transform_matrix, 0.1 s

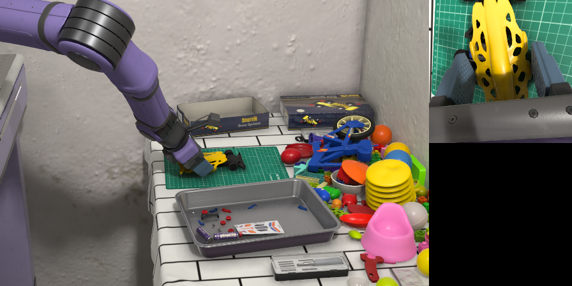R 784 -24 34, 55 40 -73, 30 -91 -28, 65. Camera 635 -1597 777, 11 91 -40, 99 -12 0
matrix: 0.780 0.297 0.550 0.784 0.064 -0.913 0.403 -0.024 0.622 -0.279 -0.731 0.034; gripper: 0.065

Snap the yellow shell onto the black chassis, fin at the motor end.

matrix: 0.783 0.296 0.547 0.784 0.058 -0.910 0.411 -0.024 0.619 -0.290 -0.730 0.034; gripper: 0.062
